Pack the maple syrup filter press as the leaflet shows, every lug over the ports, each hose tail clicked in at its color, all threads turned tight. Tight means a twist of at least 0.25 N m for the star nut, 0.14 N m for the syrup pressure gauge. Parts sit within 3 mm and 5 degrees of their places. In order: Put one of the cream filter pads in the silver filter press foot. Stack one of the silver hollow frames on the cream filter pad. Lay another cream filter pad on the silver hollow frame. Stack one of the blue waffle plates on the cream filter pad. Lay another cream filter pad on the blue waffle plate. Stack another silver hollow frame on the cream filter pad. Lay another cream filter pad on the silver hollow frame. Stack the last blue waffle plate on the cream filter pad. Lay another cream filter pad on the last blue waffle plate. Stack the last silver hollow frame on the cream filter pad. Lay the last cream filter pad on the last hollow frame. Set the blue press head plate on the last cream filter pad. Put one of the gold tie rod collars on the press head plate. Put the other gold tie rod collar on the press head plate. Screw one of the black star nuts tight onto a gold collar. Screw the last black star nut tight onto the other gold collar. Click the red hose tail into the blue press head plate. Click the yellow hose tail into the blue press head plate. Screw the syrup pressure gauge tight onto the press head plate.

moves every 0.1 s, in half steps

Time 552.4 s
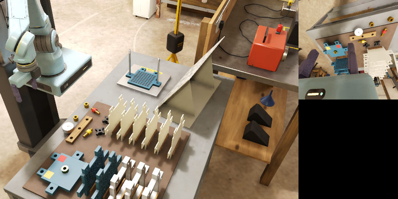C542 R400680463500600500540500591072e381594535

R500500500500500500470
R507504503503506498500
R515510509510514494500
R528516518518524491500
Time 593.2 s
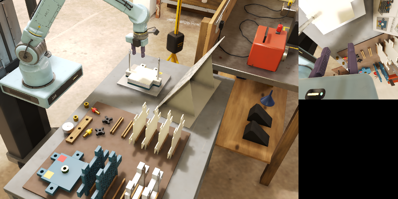C542 R500688537510599494580488441042e421603541

R450472401514520477500
R446478402514520477500
R445482400514522477500
R445482400514522477500
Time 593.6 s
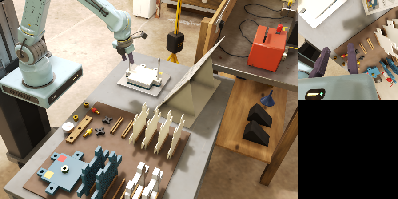C542 R489683516527596502566482427042e405596533

R445484397513522475500
R447488396514522473500
R450494397514524473500e452496461
R451498394514524473500
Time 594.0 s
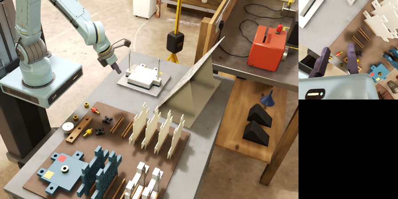C542 R477681493546589505549479415042e393593526

R453502395513524471500
R459506403511524472500
R467510412510524475500
R472512416510522475500
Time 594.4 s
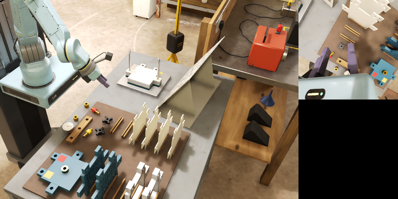C542 R468682471564577502527479406042e387595516

R474518413508522471500
R474526398508526467500
R475532388508530464500
R480534388508530464500
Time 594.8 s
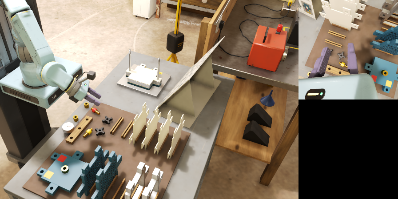C542 R463687449580559492504482402042e382602499

R484538387509532461500e473560399
R489542387507532462500e478570401
R491544388507532462500
R495542394506530464500
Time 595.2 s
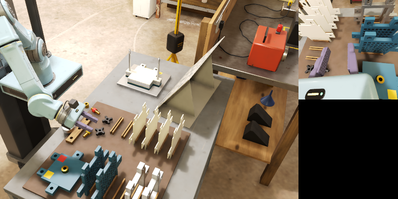C542 R460696424590536475476492403042e377616478

R495538409504526469500
R495528435502520477500
R499516465502512487500
R502506487501504494500
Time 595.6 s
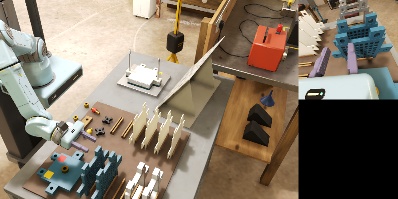C542 R458702409590522461461500408042e377628467

hold
hold
hold
R503500501
hold
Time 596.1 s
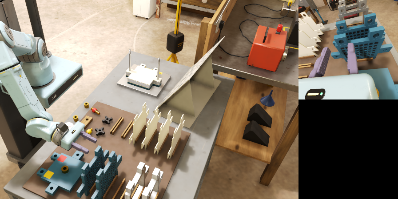C542 R458702409590521461460500408042e378628467

R503500501
R503500501
hold
hold
hold
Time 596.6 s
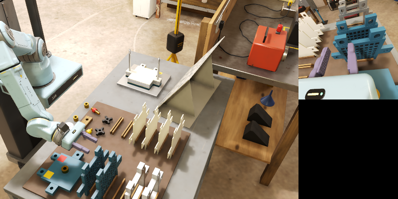C542 R459702409590521461460500408042e378628467

R519504493
R535508485499502498500
R539510483e520520487
R529506486e514518489
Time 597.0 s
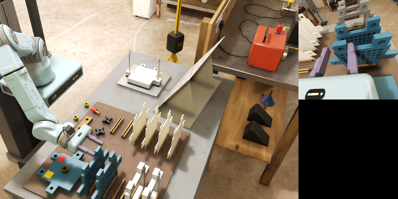C542 R465704406590520461460500408042e381632465

R518508491
R511512498
R502508499
R500504500
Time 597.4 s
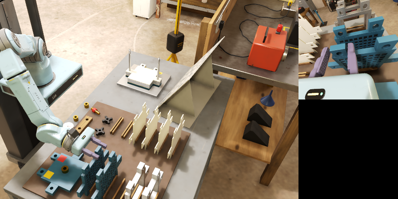C542 R468705405590520460460500409042e383634464

hold
hold
R500504500501500502460
R500504500501500502460
R500504500498500501460
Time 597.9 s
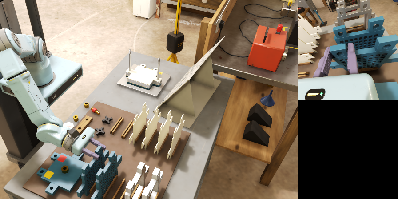C542 R468705405590520461460500408030e383634464

hold
hold
R497504499501500502500
R496500498
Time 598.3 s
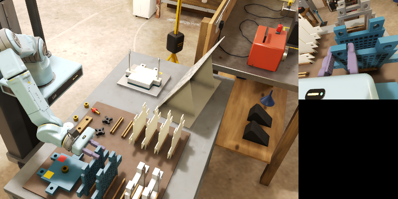C542 R468705405590520461460500408028e383634464

R496478498
R498450501
R506420525497496507500
R512406546496490512500
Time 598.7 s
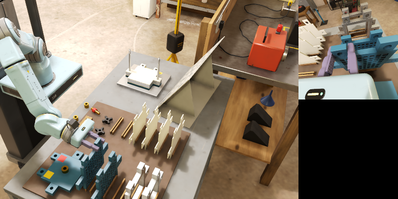C542 R468694409590523463462499408027e383627469

R521406567495484515500e492426566
R523414582494480518500
R525424593493478523500
R530434604491474527500
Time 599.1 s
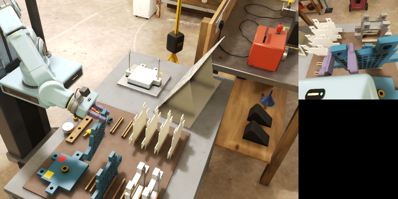C542 R474676427590537476477491403027e382611485

R530452613492472529500
R531468615490470530500
R530482620488468533500
R528494621488468533500
